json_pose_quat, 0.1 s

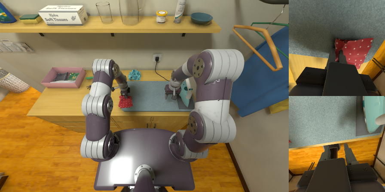R 392 -187 1071, 0 0 -100, 3 -100 0, 46. L 486 167 928, -3 0 -100, -100 0 3, 12. Base. Head 0 57. Camera 13 0 1679, 54 0 -84, 0 -100 0
{"right": {"position": [0.392, -0.187, 1.071], "rotation": [0.002, 1.000, 0.013, 0.002], "gripper": 0.046}, "left": {"position": [0.486, 0.167, 0.928], "rotation": [0.013, 0.708, -0.706, -0.011], "gripper": 0.012}, "base": [0.000, 0.000, 0.000], "head": [0.001, 1.000]}

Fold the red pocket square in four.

{"left": {"position": [0.486, 0.167, 0.929], "rotation": [0.014, 0.707, -0.707, -0.012], "gripper": 0.007}}
